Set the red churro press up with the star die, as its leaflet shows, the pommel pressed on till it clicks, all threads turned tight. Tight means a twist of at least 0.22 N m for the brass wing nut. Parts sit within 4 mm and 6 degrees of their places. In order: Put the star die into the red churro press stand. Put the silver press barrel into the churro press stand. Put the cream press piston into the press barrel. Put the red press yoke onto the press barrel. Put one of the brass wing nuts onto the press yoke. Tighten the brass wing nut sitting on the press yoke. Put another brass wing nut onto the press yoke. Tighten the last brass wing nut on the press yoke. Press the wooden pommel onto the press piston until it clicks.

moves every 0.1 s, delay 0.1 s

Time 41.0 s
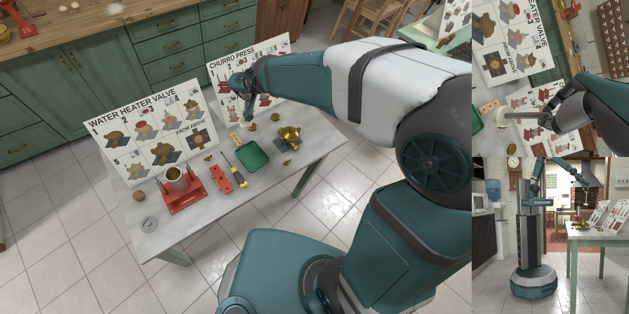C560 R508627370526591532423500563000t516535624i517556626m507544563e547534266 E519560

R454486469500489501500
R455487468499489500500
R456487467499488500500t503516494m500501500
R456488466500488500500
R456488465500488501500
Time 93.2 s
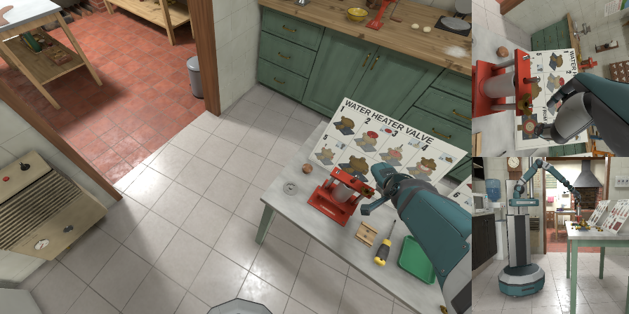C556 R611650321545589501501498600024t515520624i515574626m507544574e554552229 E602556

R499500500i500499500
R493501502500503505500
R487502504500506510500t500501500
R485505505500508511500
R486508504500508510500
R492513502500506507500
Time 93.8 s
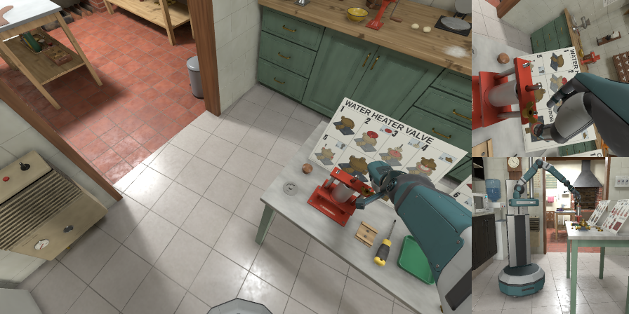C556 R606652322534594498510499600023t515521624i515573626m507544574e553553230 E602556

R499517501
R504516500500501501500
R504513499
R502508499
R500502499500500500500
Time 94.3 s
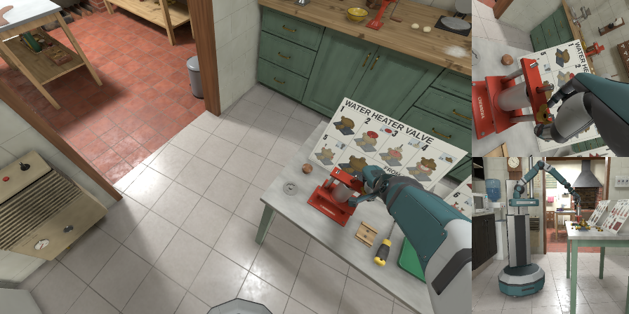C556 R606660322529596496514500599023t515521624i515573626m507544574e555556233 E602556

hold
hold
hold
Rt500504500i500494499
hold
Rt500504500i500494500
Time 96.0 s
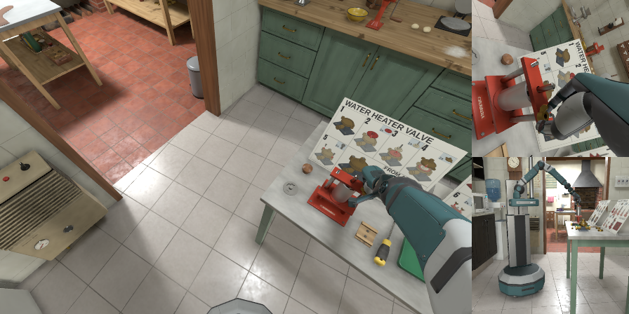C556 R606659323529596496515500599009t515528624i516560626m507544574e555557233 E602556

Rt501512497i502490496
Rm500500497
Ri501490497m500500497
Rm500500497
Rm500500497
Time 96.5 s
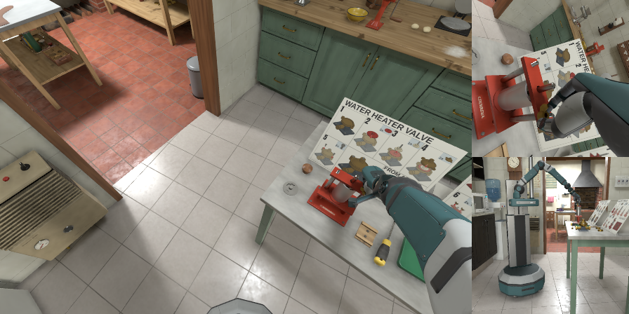C556 R606660322529596496515500599005t515531624i516559625m507544570e555557233 E602556

hold
R500496499m500500497
R500489499
R502485501t500508498i501491497m500500497
R503485502t500504499i501495498m500500497
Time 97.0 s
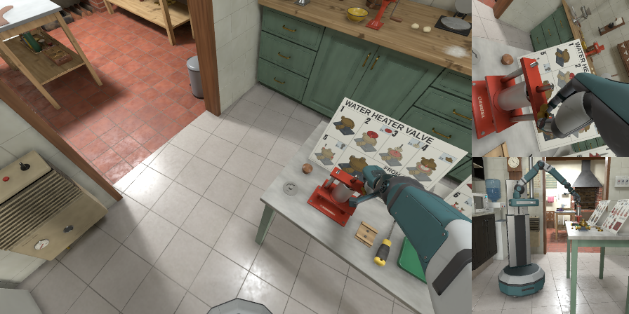C556 R606657322529596496514500599005t515531624i516559625m507544566e554555232 E602556

R506492504500501500500t500503499m500501499
R509498506m499500501
R507501505t500505499i500496499
R503500502m500500502
hold
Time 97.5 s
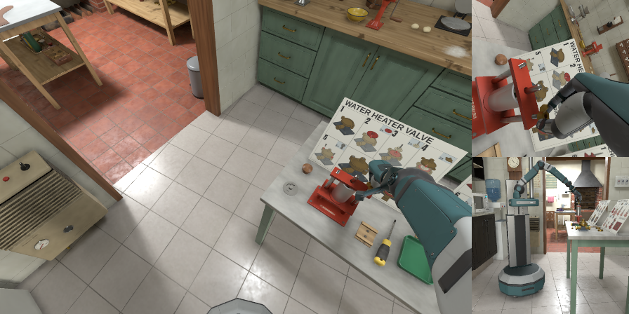C556 R609654324529596495515500599007t515530624i516559625m506544565e555556233 E602556

hold
hold
R500501500501502501500
R500502500502503501500
R500504499502502501500
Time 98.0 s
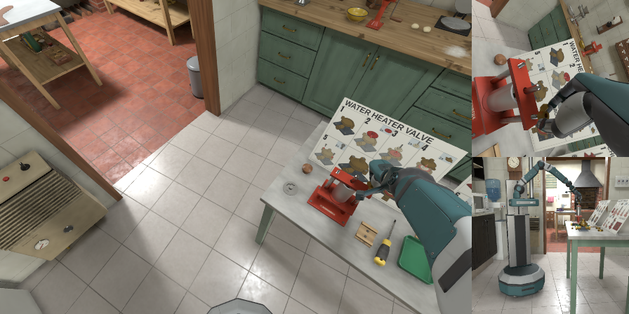C556 R609655324528596496517499599007t515531624i516560625m507545566e555556233 E602556

R500505499
R500505500501501500500
R500504500
R500504500
R500504500
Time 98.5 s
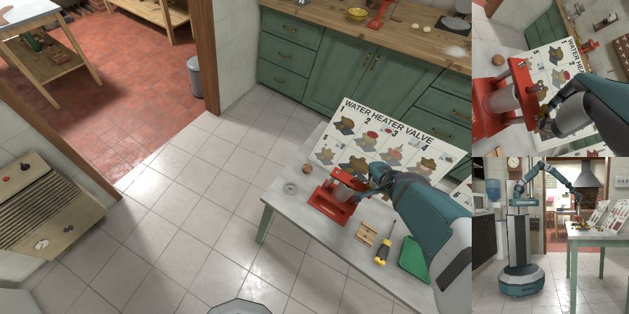C556 R609657324527596497519497598007t515531624i516560625m507545566e556557233 E602556

R500505500
R500505500
hold
Rt502505499
Rt502506499i501494498
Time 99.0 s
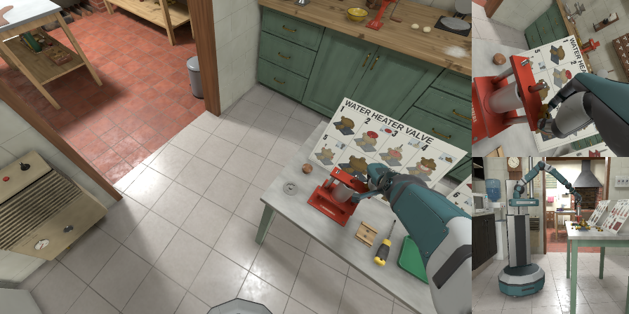C556 R609659325528596497519497598006t515531624i516559625m507545566e556558234 E602556

Rt502507498i501493498m500500499
R500500500t502508498i501492498m500500498
hold
Rm500500498
hold
R500500500
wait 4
Rt501504499i501496499
R499501500t499500500i500499500
Rt500498500i500502500
Rt500496500i499504500
R500501499t501490500i500513500m500500502
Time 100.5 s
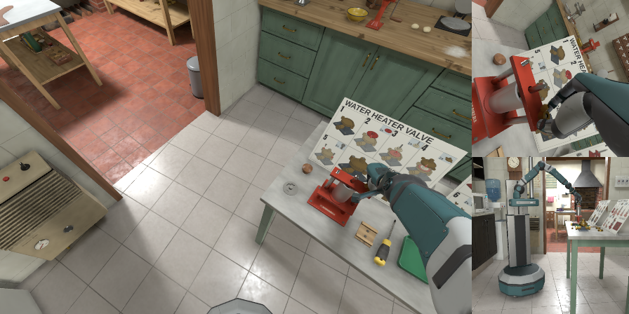C556 R609659325527596497519497598009t515529624i516561626m507545563e556558234 E602556

Rt501489500i500514499m500499505
Rt500494500i500510500m500499504
Ri500503500m499499507
Rm499500506
hold
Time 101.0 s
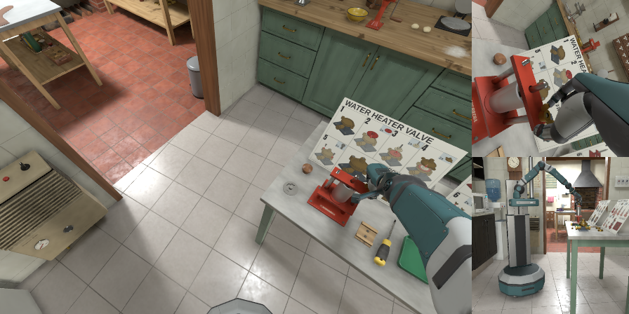C556 R609659324527596497519497598023t515520624i515573626m506543571e556558234 E602556

Rm500500503
hold
Rm500500501
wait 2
R500499500501505504500t500493500i500507500
R501497500502510508500
R502497499502512509500
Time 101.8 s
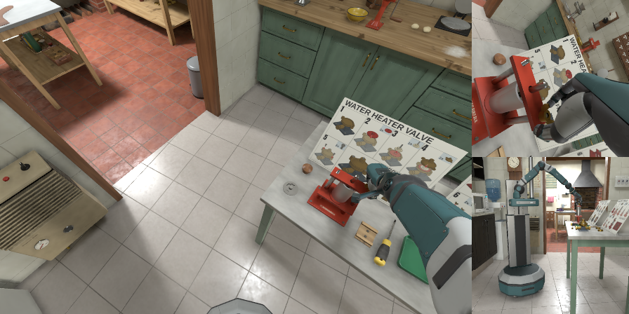C556 R609659324524597497524497597028t515517624i515576626m506543574e556558234 E602556

R502497499503512509500
R502498498503512509500
R502497498503512509500
R503497498502513509500
R503497496502512508500
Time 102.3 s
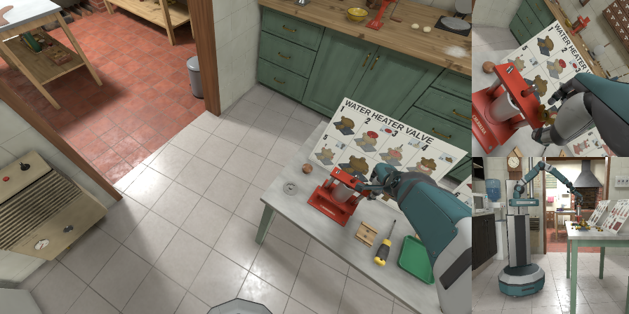C556 R609657324506600498545499589034t515513624i515580626m506543574e557558233 E602556

R502498491501508505500
R501499485501504502500
R500499481500503500500
R498500478500502500500
R493500480
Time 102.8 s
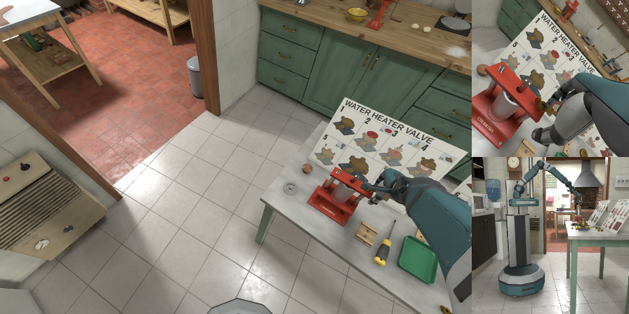C556 R610657317500600500555500584034t515513624i515580626m506543574e557554229 E602556

R486500485500499500500
R481500493499497500500
R480500502499496500500i500495500
R484500512500497500500i500494500
R490501519500497500500i501494500
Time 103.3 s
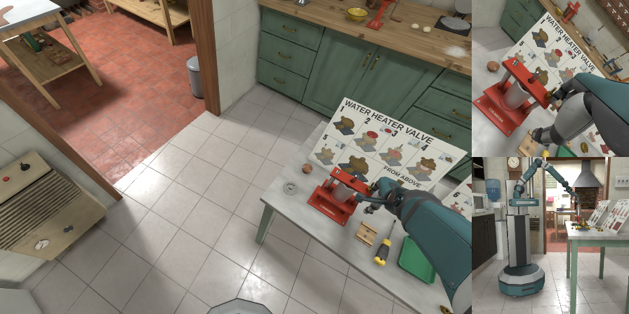C556 R602657313500600500552500585035t515513624i514583625m506543574e553551227 E602556

R498501521i502496500
R507501520
R515500514500501500500i501503500
R519501505500503500500i500505500
R518500494500503500500i500506500
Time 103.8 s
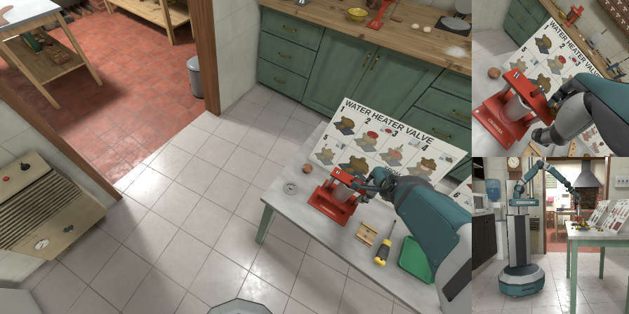C556 R605657321500600500552500586031t515513624i516575625m506543574e556556232 E602556

R514500485500503500500
R506500480500503500500i499505500
R498500478
R489500482500500500500i498499500
R483500489500498500500
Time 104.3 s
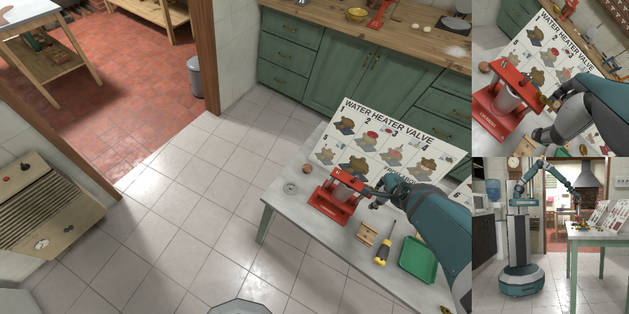C556 R608657314500600500555500583036t515513624i516586625m506543574e555552227 E602556

R481500500500497500500i499494500
R482500509500497500500i501493500
R488500517500497500500i502493500
R495501521499497500500i503495500
R504501521
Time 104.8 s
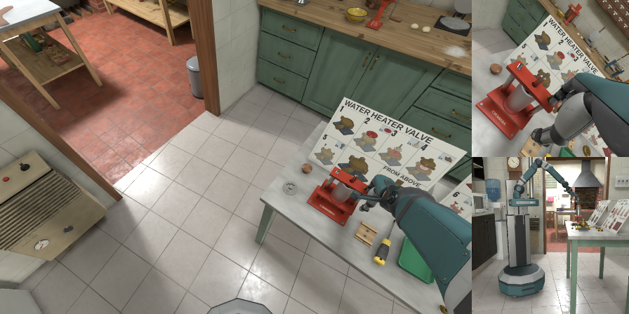C556 R601657317500600500551500586033t515513624i513578625m506543574e554553230 E602556

R512501517500500500500i502501501
R518501508500502500500i501504501
R520500498500503500500i500505501
R515499488500504500500i499505500
R509500481i498505500
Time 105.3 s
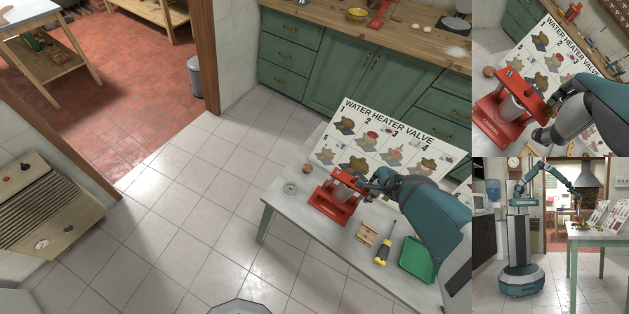C556 R608657320500600499553501585032t515513624i517578626m506543574e557556231 E602556

R500500479500502500500i498503500
R491500480
R484500487500499500500i499498500
R480500496500497500500i499495500
R482500507500496500500i500493500
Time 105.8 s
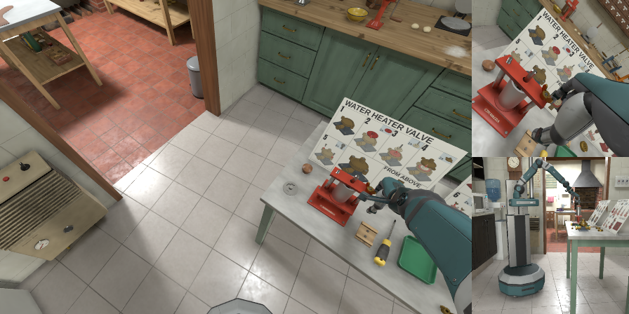C556 R605658313500600500554500584037t515513624i514586626m506543574e554551227 E602556

R486500515500496500500i502493500
R493500521i503495499
R502501522
R511501518
R517501511500501500500i501504501
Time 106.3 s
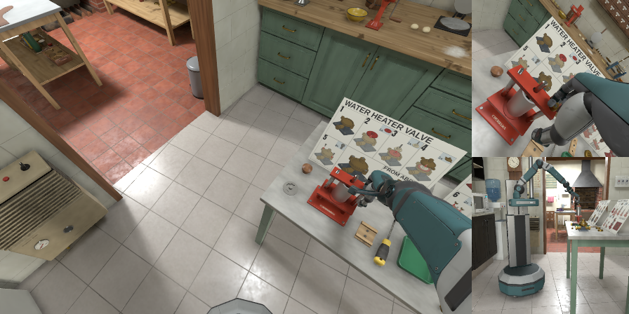C556 R602658320500600500551500586031t515513624i516575624m506543574e555555232 E602556

R519500500500503500500i500505501
R517500490500504500500i500505501
R510500482500503500500i499505500
R503500479500502500500i499503500
R494499480i498501500
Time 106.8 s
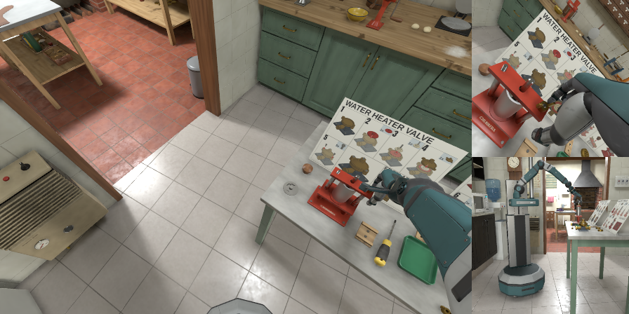C556 R609658317500600500555501584035t515513624i517583625m506543574e557554229 E602556

R486500485500499500500i498498500
R481500494500498500500i499495500
R480500503500497500500i500493500
R485500513500496500500i502492500
R490500520
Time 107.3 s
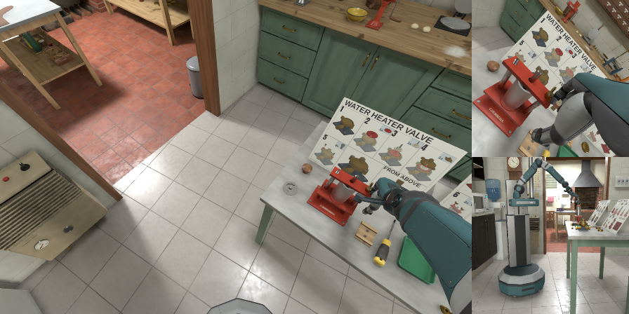C556 R602658314500600500553500585035t515513624i513583625m506543574e553552228 E602556

R499501522500498500500i503496500
R508501520
R516501512500501500500i501503501
R520500503500503500500i500505501
R518500492500503500500i499505501
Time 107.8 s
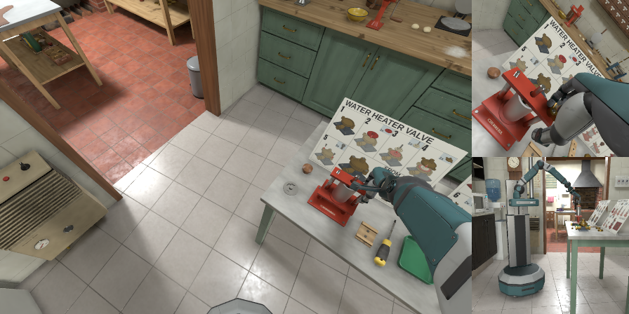C556 R606658321500600500552500585031t515513624i516576625m506543574e557556232 E602556

R513500485500503500500i499505500
R504500480i499504500
R497500479500502500500
R496500485i498499499
Ri498496499
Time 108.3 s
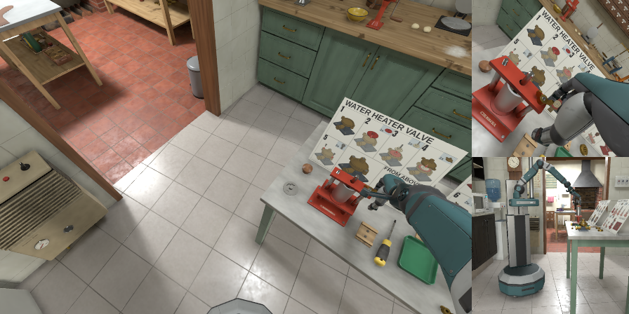C556 R608658314500600500555500583036t515513624i516585626m506543574e556553228 E602556

Ri499494499
Ri500493500
R499499499i501493500
R497499499i501493500
R494500499500499500500i501493500
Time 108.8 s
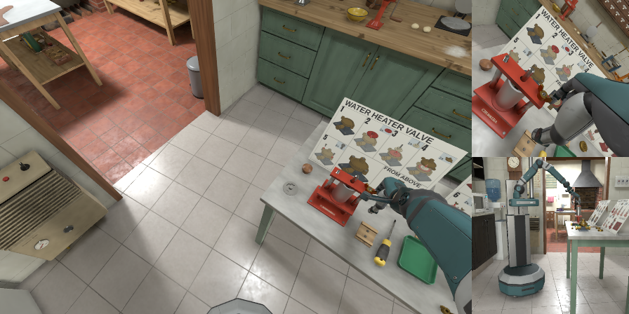C556 R608658313500600500556500583036t515513624i514583625m506543574e556553228 E602556

R493500499i501492500
R492499499500499500500
R492500500i502491500
R491500501500498500500
R490500502i503490500
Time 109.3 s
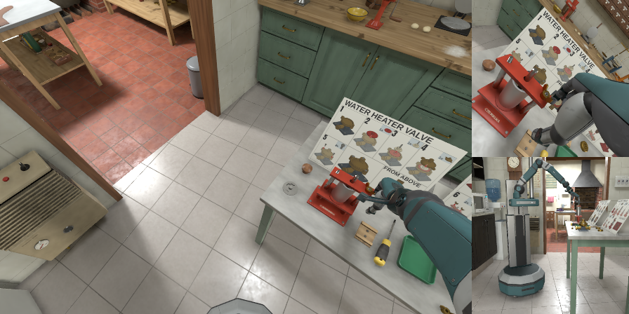C556 R606658313500600500555500584035t515513624i513583625m506543574e555552227 E602556

R490500503500498500500
R489499504i504489500
R487499504499498500500
R487500504499497500500i505488500
R488500505i505487500
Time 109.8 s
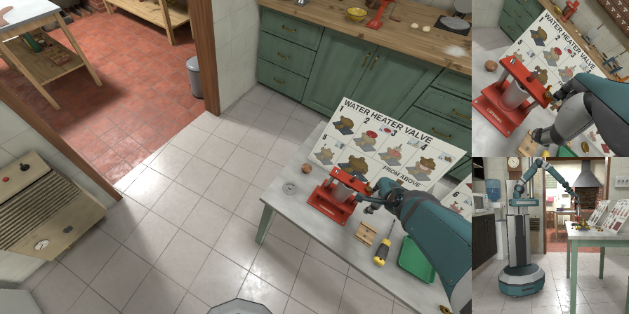C556 R604658313499600500554500584036t515513624i513584625m506543574e554552228 E602556

R488500505
Ri506486499
Ri506485499
hold
R487500505i507485499
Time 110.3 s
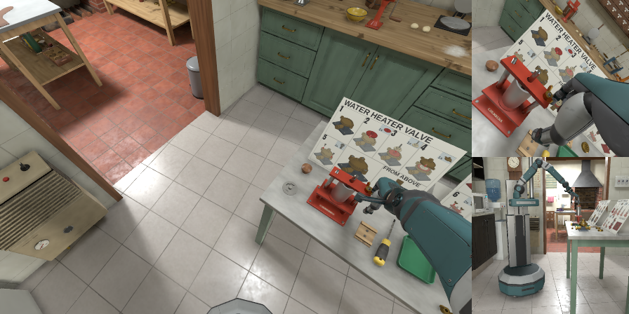C556 R604658313499600500554500584035t515513624i513583625m506543574e554552228 E602556

Ri507484499
R486500505
Ri507484499
Ri507483498
hold
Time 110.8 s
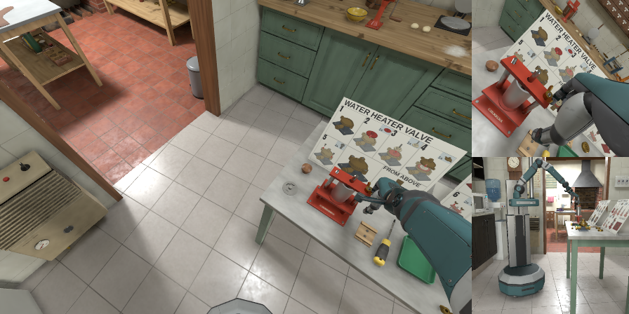C556 R604658313499600500554500584035t515513624i513582625m506543574e553552228 E602556

Ri507482498
Ri507483498
R492499503500498499500i507483498
R502497500500500499500t500501500i507484499
R509488495499501499500t500505500i501491500
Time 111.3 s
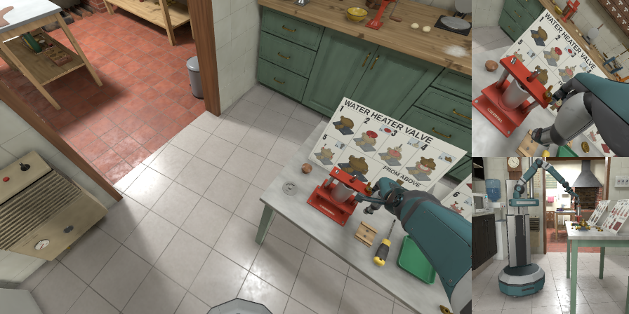C556 R605658313500600500555500584033t515513624i517580625m506543574e555552227 E602556

R512475487499502499500i497495500
R519480477499502498500
R528500467499503496500t500504500
R532517463498502495500t500502500i499498500
R532526463497500494500t501509499i501490498m500500498
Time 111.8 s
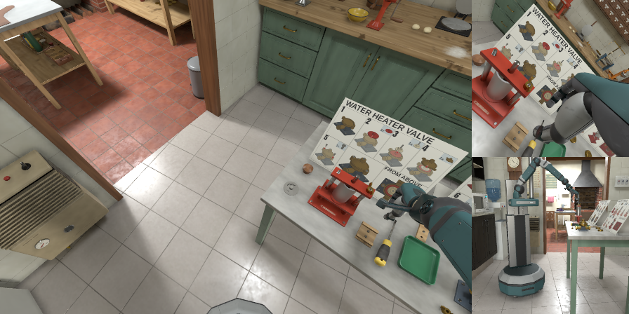C556 R617653301504600499558499581024t515519624i516573625m506543574e558549220 E602556

R530530464496498492500t500504500i500496500m500501500
R529532465496496491500t500501500i500503500m500500501
R528534467495496491500t500497501i499507501
R528535467495496491500
R528535466494496491500
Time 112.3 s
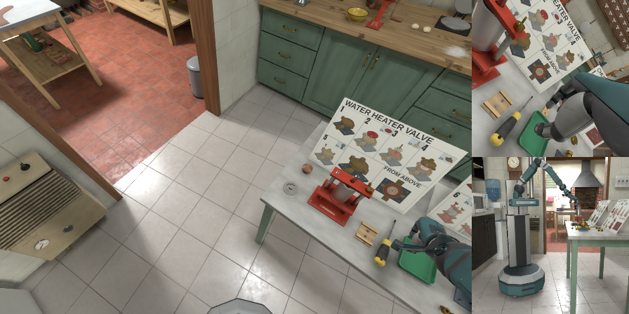C556 R633670283518598492554497584021t515522624i516572625m506543575e568555220 E602556

R528535465494496491500
R529534465494497492500
R530533465494498492500
R530530465494499493500
R530525464495500494500
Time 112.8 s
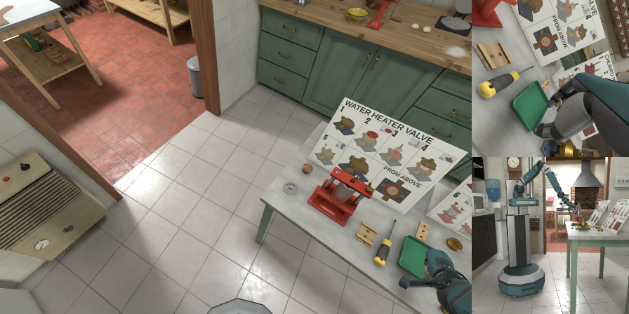C556 R648688266533593483549499587023t516521625i515573625m506543575e581566219 E602556

R528519466496501495500
R525515470497503496500
R520512476498503498500
R515512482499503499500
R509509489
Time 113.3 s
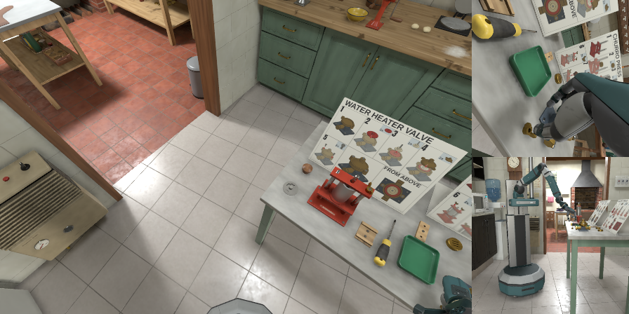C556 R661697251538589476552501586023t516521625i515573625m506543575e590573215 E602556

hold
R500501498
hold
hold
hold
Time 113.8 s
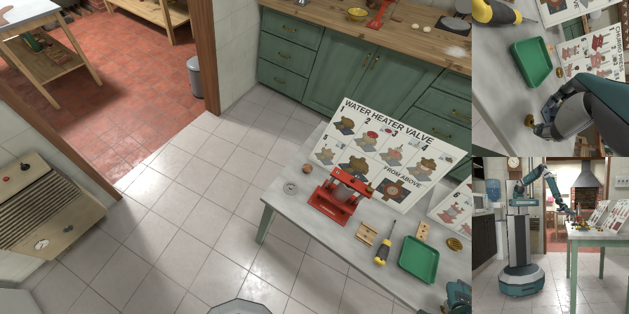C556 R663699249538589476553501585023t516521625i515573625m506543575e591574215 E602556

R506510498500501500500
R511521496500502499500
R512526494
R510523494500502499500
R508518495
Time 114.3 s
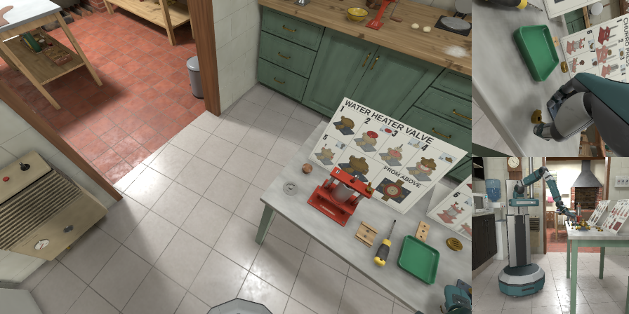C556 R667708246538589475555500584023t516521625i515573625m506543575e596583215 E602556

R506513496500501500500
R503507498
hold
hold
Rt500507500i500495500
hold
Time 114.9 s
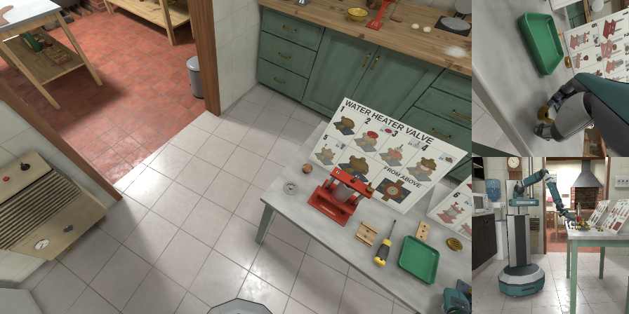C556 R669711246538589475555500583023t515521625i515573625m506543575e597586215 E602556

R500502500t500508500i500495500
Rt501507500i500494500
Rt501506500i500494500
Rt501506500i500494500
Rt501507499i500493499
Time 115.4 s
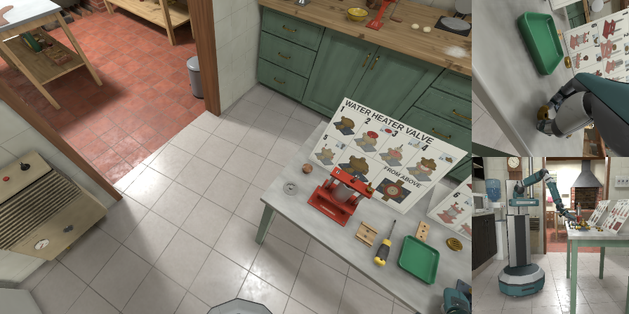C556 R669711246538589475555500583011t514530625i515567626m506543575e597586215 E602556

Rt501507499i501493499
Rt501507500i501493500
R499502499t501502499i500497499
Rt501505498i501494498m500500498
Rt502509496i502490496m500500497
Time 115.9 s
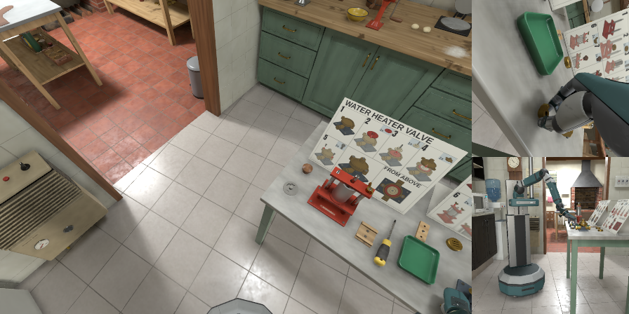C556 R669711246538589475555500583004t514534625i515564626m506543575e597586215 E602556

Rt502510497i502489497
Rm500500497
Rm500500497
Rt501509497m500500497
Rm500500497
R499500500
